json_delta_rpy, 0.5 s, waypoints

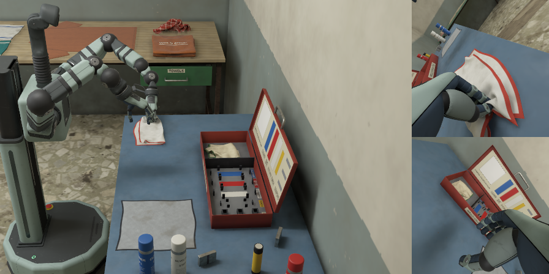R 462 -316 240, 0 0 -100, 100 -1 0, 52, tips 12 7 105, 18 72 105, 3 72 106, -11 72 102. L 485 81 13, 0 -3 -100, 1 100 -3, 0, tips 12 -31 105, 17 -42 105, 3 -42 106, -11 -39 102. Base. Camera 546 -1924 1132, 9 85 -52, 100 -9 3

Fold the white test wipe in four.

{"right": {"position": {"x": 0.3, "y": -0.2, "z": -0.2}, "thumb": {"thumb_x": 0.1, "thumb_y": -0.2, "thumb_z": 0.0}, "index": {"index_x": 0.0, "index_y": 0.2, "index_z": 0.0}, "middle": {"middle_x": 0.0, "middle_y": 0.2, "middle_z": 0.0}, "ring": {"ring_x": 0.0, "ring_y": 0.2, "ring_z": 0.0}}, "left": {"position": {"x": 0.2, "y": -5.3, "z": -0.8}, "rotation": {"roll": 0.1, "pitch": 0.1, "yaw": 0.0}, "thumb": {"thumb_x": 3.6, "thumb_y": -25.8, "thumb_z": -11.7}, "index": {"index_x": -1.0, "index_y": 15.4, "index_z": -7.1}, "middle": {"middle_x": 1.1, "middle_y": 7.3, "middle_z": -4.0}, "ring": {"ring_x": 0.0, "ring_y": 0.2, "ring_z": -0.1}}, "base": {"forward": 0.0, "left": -0.2, "turn_left": 0.0}}
